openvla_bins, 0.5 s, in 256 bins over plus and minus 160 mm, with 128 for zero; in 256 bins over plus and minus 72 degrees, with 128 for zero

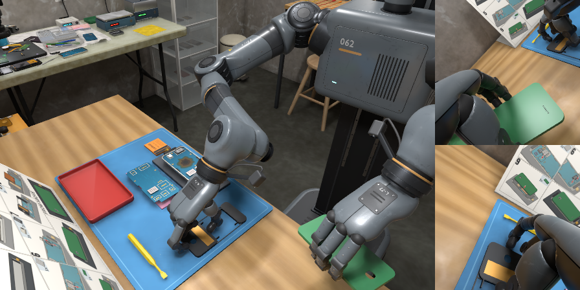R -43 191 651, 6 83 55, -83 35 -44, 31, tips 17 13 110, 27 77 109, 6 45 64, -14 42 57. L 202 162 516, 1 79 61, 89 -29 36, 67, tips 17 -6 124, 28 -90 125, 6 -90 125, -16 -90 121. Camera 1355, -1 -79 -61

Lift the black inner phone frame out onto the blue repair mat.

128 122 123 128 128 128 94 128 127 129 128 130 131 128 127 131 128 127 131 128 128 128 128 128 128 138 128 128 128 128 128 128 128 128 128 128 128 128
